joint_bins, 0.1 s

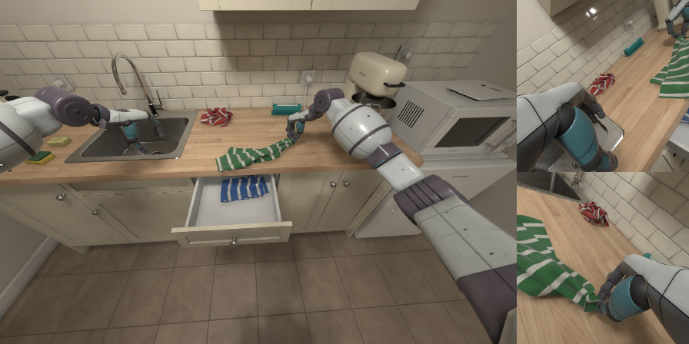R joints 78 35 -41 74 60 -70 -8, 907 -250 957, -1 0 -100, 86 50 -1, 0, tips 23 54 153, 30 74 154, 6 65 156. L joints 103 68 -81 100 79 -44 10, 794 362 1057, 16 -6 -98, -90 41 -17, 72, tips 22 -12 154, 30 -104 155, 6 -104 155. Torso joints 482. Base. Head -5 45. Camera 196 -7 1448, 70 -6 -71, -9 -100 0

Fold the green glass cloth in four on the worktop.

128 128 128 127 128 128 128 0 128 128 128 128 128 128 128 128 128 128 124 129 124 133 127 120 135 128 125 128 128 131 128 128 130 128 128 128 128 128 128 128
